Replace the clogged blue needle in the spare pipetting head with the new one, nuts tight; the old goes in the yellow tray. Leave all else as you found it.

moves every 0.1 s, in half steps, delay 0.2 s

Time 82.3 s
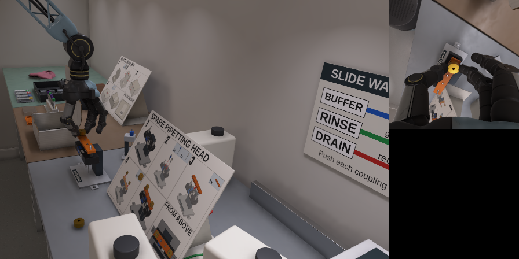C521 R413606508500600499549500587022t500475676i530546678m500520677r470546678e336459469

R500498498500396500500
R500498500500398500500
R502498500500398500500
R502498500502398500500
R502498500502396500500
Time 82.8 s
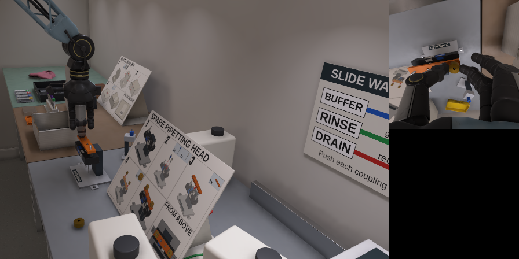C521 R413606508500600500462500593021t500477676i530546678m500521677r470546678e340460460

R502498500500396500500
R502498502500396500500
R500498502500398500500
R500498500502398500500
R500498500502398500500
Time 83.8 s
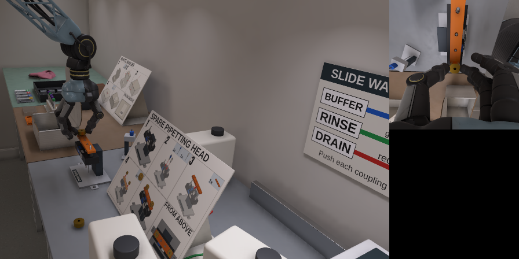C521 R413606508500600500423499436021t500479676i530546678m500523678r470546678e352468438

Rt500501500
hold
Rt500499500m500487495
R502498500t500486499m500512499
Rt500482498m500511499
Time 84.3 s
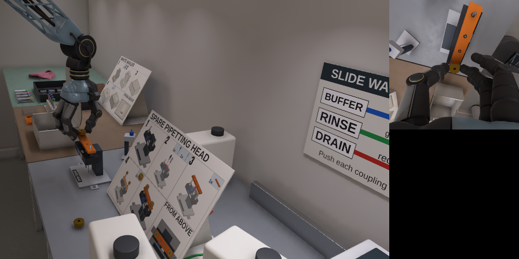C521 R413606508500600500430500428022t500477676i530546678m500522678r470546678e353469436

Rt500482498m500511499
Rt500495499m500507500
Rt500503500m500500501
Rt500507501m500497501
hold
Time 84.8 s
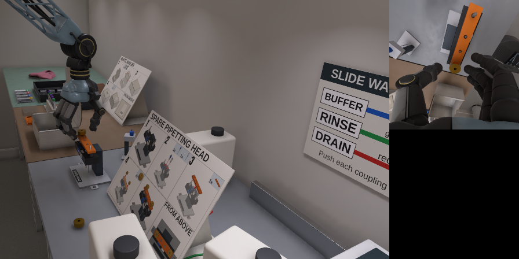C521 R413605508500600500430500429049t500462675i530546678m500534677r470546678e353468436

Rm500498501
hold
hold
Rm500499500
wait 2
R500498500500542500500
R500498500500582500500
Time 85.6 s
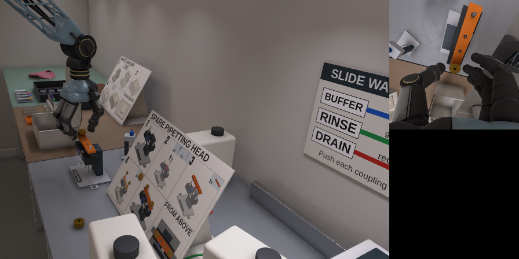C521 R413606508500600500430500429040t500467676i530546678m500531678r470546678e353468436

R498496502498604500500
R500496500498606500500
R500498498500608500500
R500498498500608500500
R498500498498606500500
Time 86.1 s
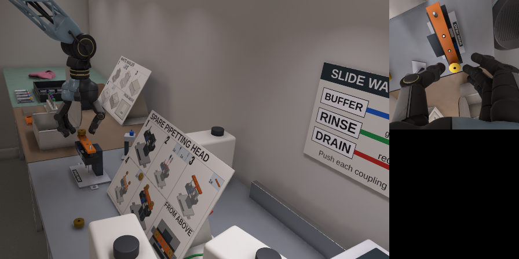C521 R413605508500600500400500503040t500467676i530546678m500531678r470546678e347464446

R500500500498606500500
R500500500500606500500
R500500498500604500500
R498500498498602500500
R498498500498600500500
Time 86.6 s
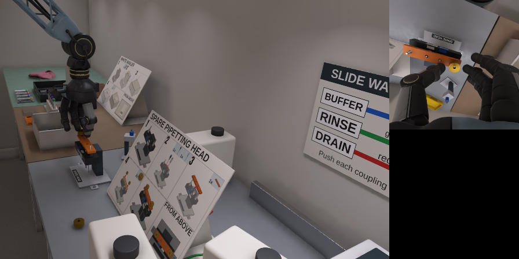C521 R413605508500600501436500577040t500467676i530546678m500531678r470546678e343461454

R498498502500602500500
R500500500500602500500
R500502500498602500500
R498500500498600500500
R498500500498600500500
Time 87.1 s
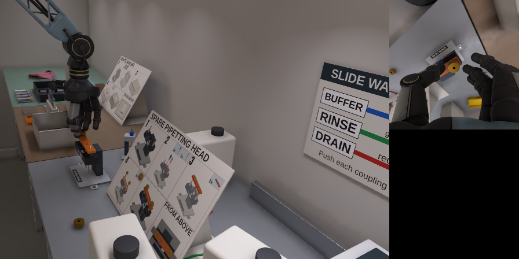C521 R413605508500600500519500598040t500467676i530546678m500531678r470546678e338459463

R498500500500602500500
R500500502500602500500
R500500500498602500500
R500498500498600500500
R500500502498600500500
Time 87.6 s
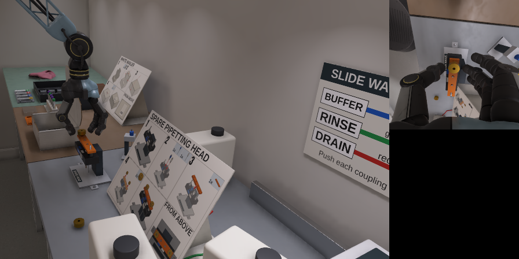C521 R413605508500600500592500539040t500467676i530546678m500531678r470546678e333459474

R500500500498602498500
R500500500498602498500
R500500502500602500500e479506545
R500502502500602500500
R500504500498604500500
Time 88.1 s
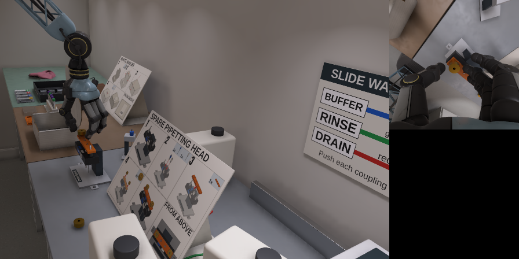C521 R413605508500600500588500453040t500467676i530546678m500531678r470546678e328460484

R500504500498606500500
R502502500498606500500
R502502500500576498500
R500500500500536498500
hold
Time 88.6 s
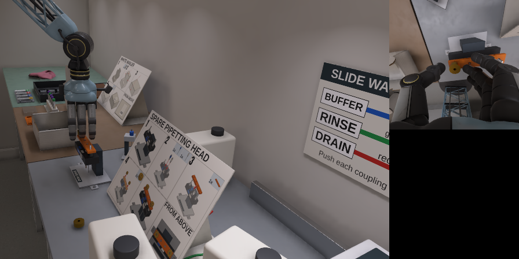C521 R413606508500600500522500402040t500467676i530546678m500531678r470546678e325463495

hold
hold
R500500500t500512500m500489501
Rm500483496
Rm500483495
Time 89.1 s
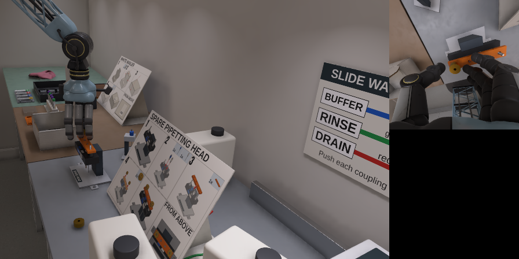C521 R413605508500600500518500402037t500469676i530546678m500529678r470546678e324463495

Rm500481493
Rt500506500m500481493
Rt500509499
Rt500512498
Rt500514497
Rt500516495
Rt500517493
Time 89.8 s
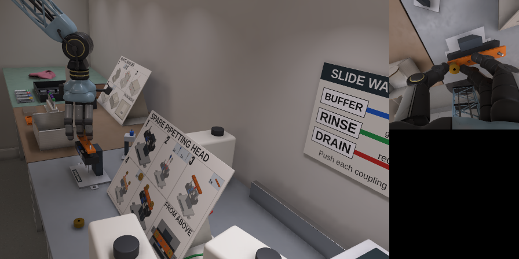C521 R413605508500600500518500402022t500477677i530546678m500523678r470546678e324463495

hold
hold
hold
R500500498500460500500
R498500498500418500500
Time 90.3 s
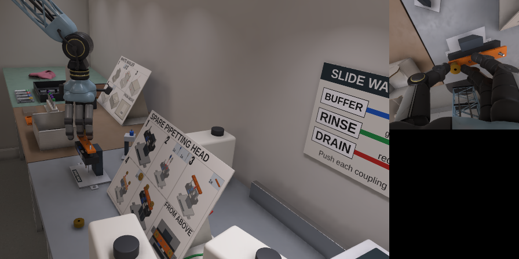C521 R413606508500600500519500402022t500480676i530546678m500524678r470546678e324463495

R500498496500394500500
R500500496500392502500
R500500498500394502500
R502498496502396500500
R502498496502396500500
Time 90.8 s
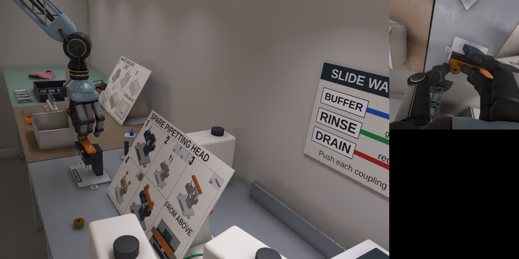C521 R412606508500600499584500446022t500479676i530546678m500524678r470546678e328461486

R502500496502398500500
R504500498500398500500
R504498498502398500500
R504498498502396500500
R504498498502398500500
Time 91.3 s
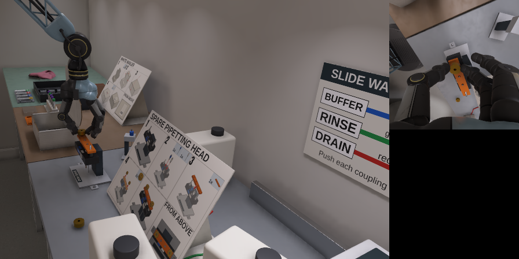C521 R412606508500600499597500523022t500479676i530546678m500524678r470546678e331459478

R504498500500398500500
R506498500500398500500
R506498500500396500500
R506498502502398500500
R504498502502398500500
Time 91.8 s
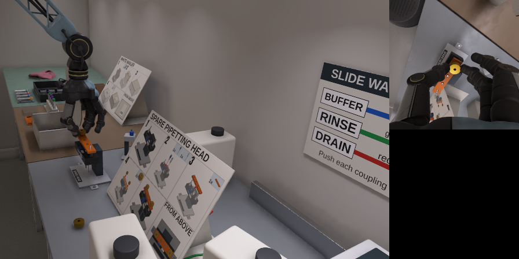C521 R412606507500600500535500594022t500479676i530546678m500524678r470546678e337459466

R504498502502398500500t500501499
R504498504500396500500t500502499
R504498504500396500500t500503498
R504498500502396500500t500507497
R504498500502396500500t500512496
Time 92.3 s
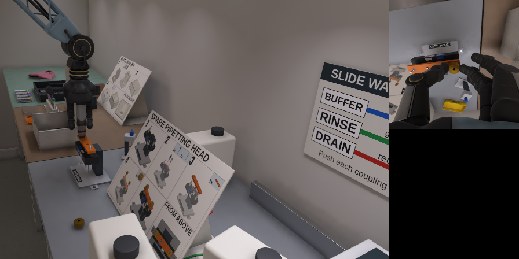C521 R412606508500600500457500590023t500475677i530546678m500521678r470546678e341460459

R506498500502394500500t500516495
R506498502500392500500
R504498502500392500500t500504499
R502498504502394500500t500505499e521514463
R500500502502394500500t500507499
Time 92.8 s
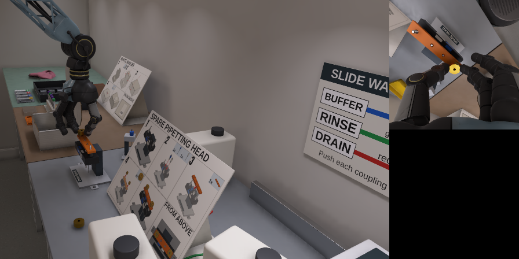C521 R413605508500600499401500511022t500477676i530546678m500523678r470546678e347464447

R502500502502394500500t500510498
R502500502500394500500t500513497
R502500502500422500500t500516495
R502500502502462500500
hold
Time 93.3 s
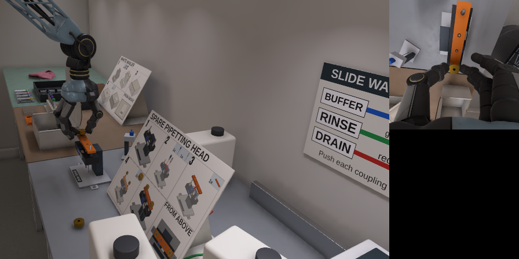C521 R413605508500600499427500431022t500477677i530546678m500523678r470546678e352468437

R500500502500500500500
hold
hold
R498488500
R498478500500502500500e495498484
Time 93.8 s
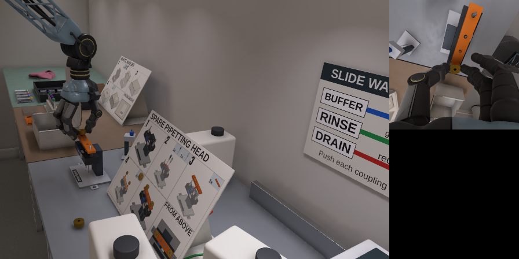C521 R413605508500600500430500429022t500479677i530546678m500524678r470546678e353468437

R498472500500508500500e496498480
R498478498500518500500e495496486
R494482496500540500500
R486484493500564500500
R481486489500584500500
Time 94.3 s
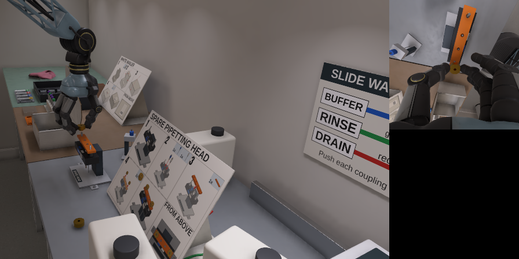C521 R412600508500600500421500439022t500479677i530546678m500524678r470546678e351467434

R475490486500594500500
R473492484500600500500
R473494484500602500500
R473496484500602502500
R471498484498602502500
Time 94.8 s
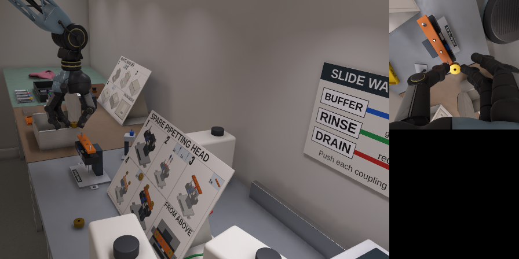C521 R407598504500600500401500515022t500479677i530546678m500524678r470546678e340458441

R471498484498602500500
R471498484498602500500
R471500484500602500500
R473504482500602500500
R473508484498602500500
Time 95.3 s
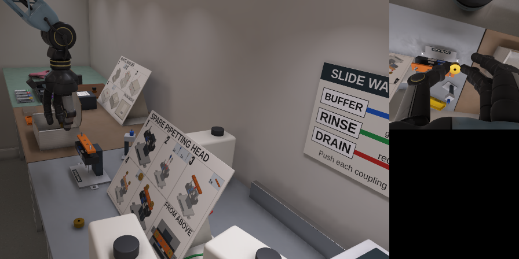C521 R399598500500600500450500587022t500479677i530546678m500524678r470546678e330452449

R473512486498602502500
R477516488500602500500
R479518486500600500500
R481520489498598500500
R485524491498596500500
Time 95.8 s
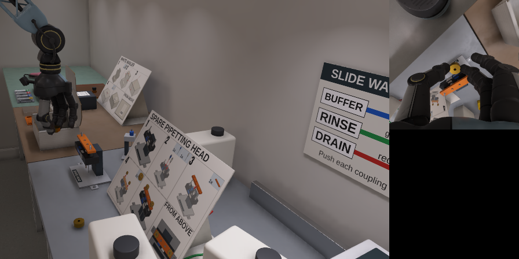C521 R393601497500600500536500593022t500479677i530546678m500524678r470546678e323449455

R486526493500598500500
R486528493500600500500
R488530493498600500500
R490530495498600500500
R492530495498602500500
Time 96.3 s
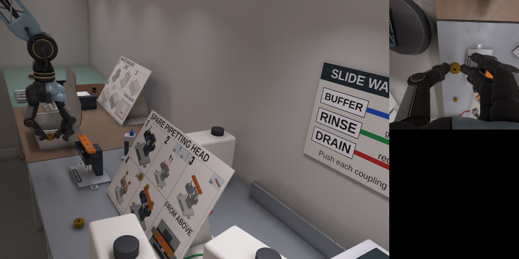C521 R390607495500600500591500542022t500479677i530546678m500524678r470546678e322450462

R492530495500604498500
R492534497500604498500
R492560497500574500500
R492590495498534500500
R492600493
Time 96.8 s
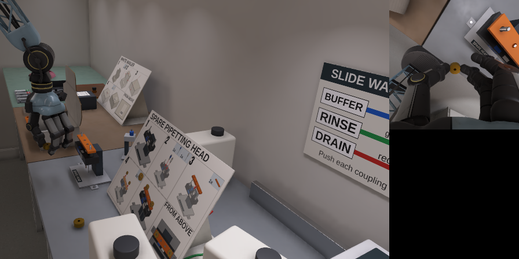C521 R388615494500600500590500455022t500479677i530546678m500524678r470546678e323453472

R494582498
R496558498
R500546500
R500528500502500500500
R500510500
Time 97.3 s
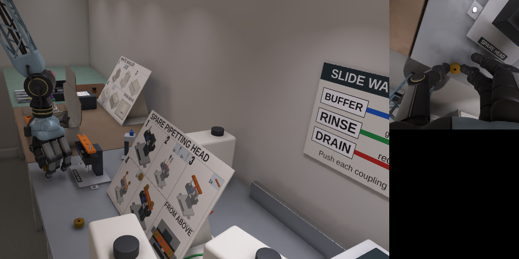C521 R387636493500600499586500449022t500479677i530546678m500524678r470546678e336463480

hold
hold
hold
Rt500482499m500509500
R500500500t500483498m500512500
